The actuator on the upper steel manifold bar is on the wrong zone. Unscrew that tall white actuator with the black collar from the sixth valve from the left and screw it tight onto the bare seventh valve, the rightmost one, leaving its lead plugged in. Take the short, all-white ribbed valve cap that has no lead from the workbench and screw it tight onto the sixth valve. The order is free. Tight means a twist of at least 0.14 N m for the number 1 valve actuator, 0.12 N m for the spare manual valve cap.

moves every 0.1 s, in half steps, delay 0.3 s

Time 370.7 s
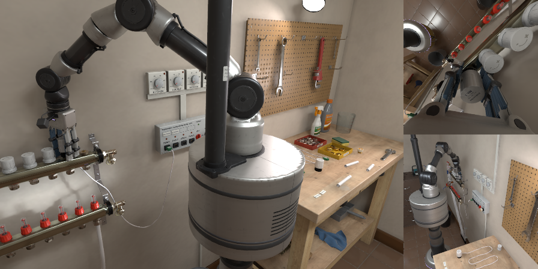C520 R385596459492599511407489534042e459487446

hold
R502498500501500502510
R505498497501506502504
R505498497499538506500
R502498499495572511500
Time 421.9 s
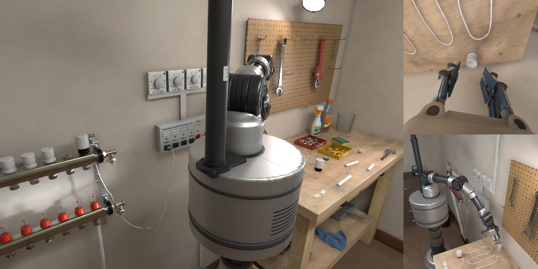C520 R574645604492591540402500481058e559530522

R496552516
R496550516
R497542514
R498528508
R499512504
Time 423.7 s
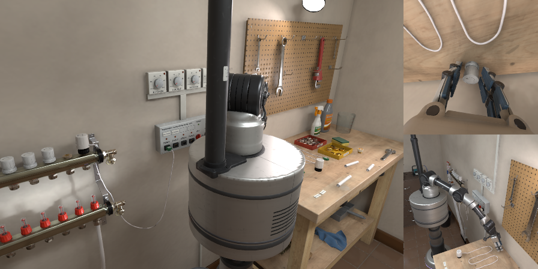C520 R573664610492591540402500481050e557556522

hold
hold
hold
hold
R500500500500500500494
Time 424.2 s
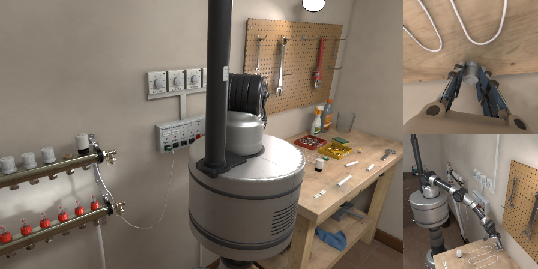C520 R573664610492591540402500481033e557556521

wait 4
R501478496
R501454490
R498428475
R493424455
R495446464
R498480483
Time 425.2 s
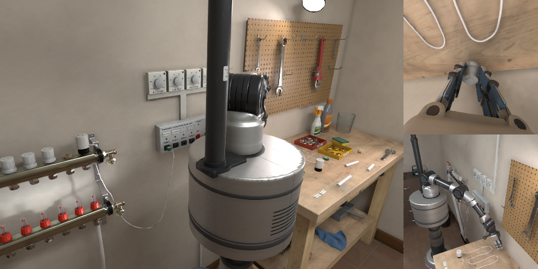C520 R573658609493591540402500481033e558549522

hold
hold
hold
hold
R484472465494502500500
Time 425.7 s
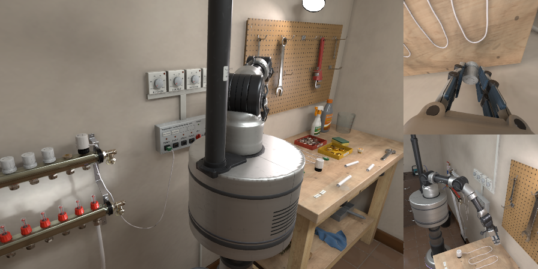C520 R572649603492591540402500481033e558532522

R468444430486504498500
R461428412483504496500
R459432409482502497500
R460436413482504499500
R458434413482506499500
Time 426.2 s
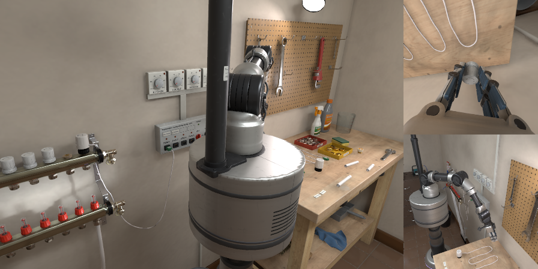C520 R568641594494594535401500483033e557521521

R452434413482506497500
R447436416484506498500
R442438419486508498500
R440438421488512499500
R433440423489514501500
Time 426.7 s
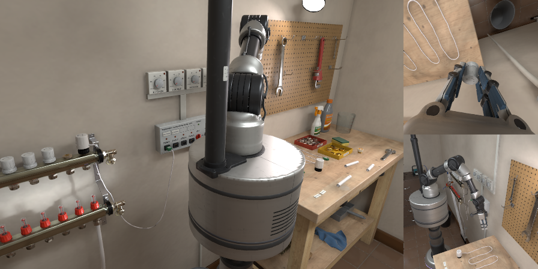C520 R557624571497598521401500488033e549495513

R429442424489514501500
R428444428490514499500
R427444430492514500500
R424444427493516502500
R422446426493516502500
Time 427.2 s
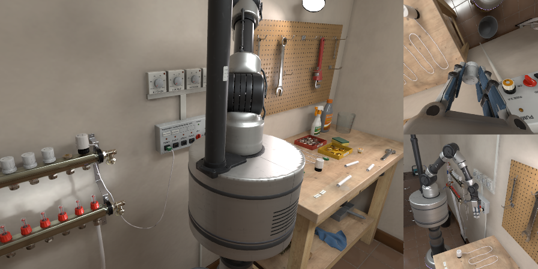C520 R540608551500599513400500499033e537476500

R421450428494516500500
R419452430494516500500
R417454429496518501500
R415456429498520501500
R413460430498520501500
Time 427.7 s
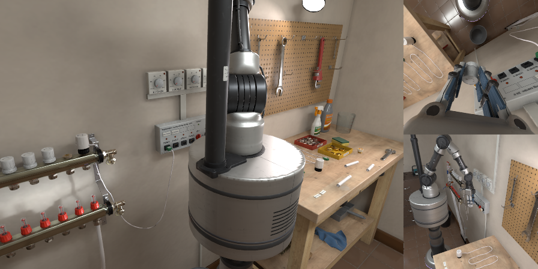C520 R520594532501600508401500513033e526463483

R412464434498520500500
R410466434500520500500
R410468434502520500500
R408470433502522500500
R407472435502522500500
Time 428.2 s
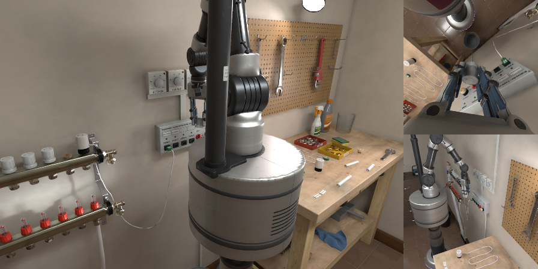C520 R498583514504600507405501531033e518456465

R403474436502522500500
R405476435502522500500
R403476434502522499500
R403478436502520499500
R400482437505518497500
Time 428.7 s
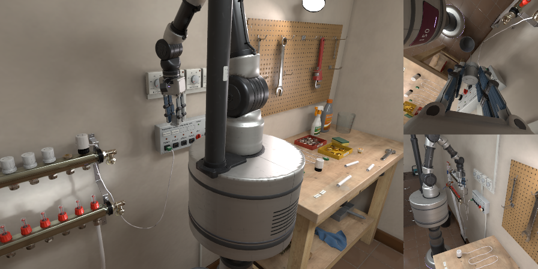C520 R474575497506599509413501549033e514454453

R400486439505518495500
R400488439507516496500
R399490441507516496500
R399494443508514494500
R398498445508514492500
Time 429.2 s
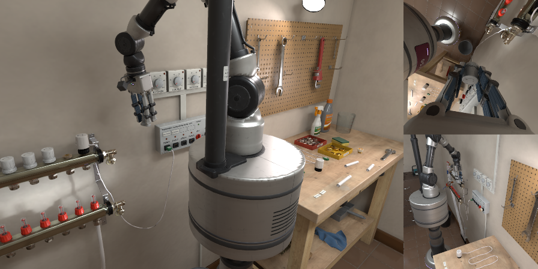C520 R448570481512598513423501563033e503456450

R398500445508512492500
R396502445508512492500
R396504445511512490500
R399506450511510490500
R399508458508510492500
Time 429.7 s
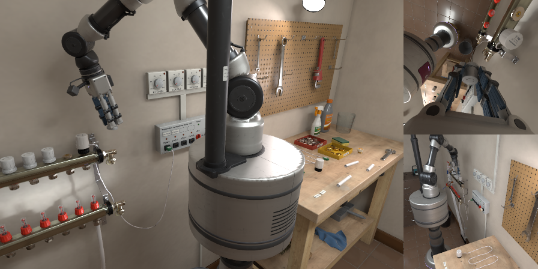C520 R422569466521596519431501573033e482465445

R401510467508508492500
R411522492505506495500
R421532519502502499500
R438540534
R465550524
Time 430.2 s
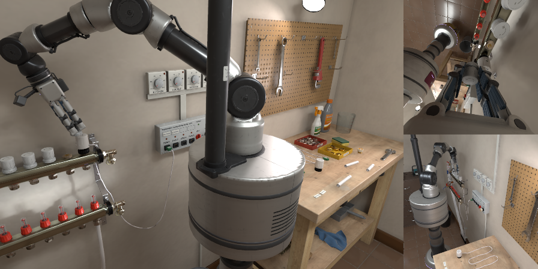C520 R398570455531592524438501578033e457489439

R489556510
R500552500
R502544500
R500526502500500500500
hold
